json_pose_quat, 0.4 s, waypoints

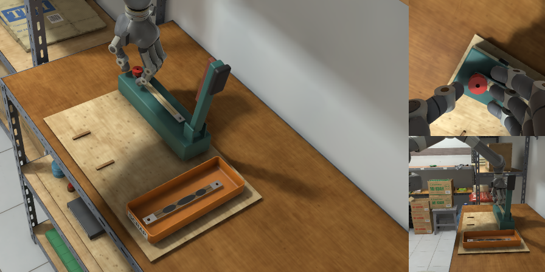R 666 -138 106, 0 0 -100, -5 -100 0, 38, tips 0 -32 176, 30 29 178, 0 30 178, -30 29 178. Base. Camera -392 -663 1086, 67 19 -72, 38 -92 11
{"arm": {"position": [0.666, -0.138, 0.106], "rotation": [0.001, 1.000, -0.025, 0.002], "gripper": 0.038, "thumb": [0.000, -0.032, 0.176], "index": [0.030, 0.029, 0.178], "middle": [0.000, 0.030, 0.178], "ring": [-0.030, 0.029, 0.178]}, "base": [0.000, 0.000, 0.000]}

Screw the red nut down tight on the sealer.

{"arm": {"position": [0.668, -0.147, 0.106], "rotation": [0.000, 0.903, 0.429, -0.002], "index": [0.030, 0.029, 0.177], "middle": [0.000, 0.029, 0.178], "ring": [-0.030, 0.029, 0.177]}}
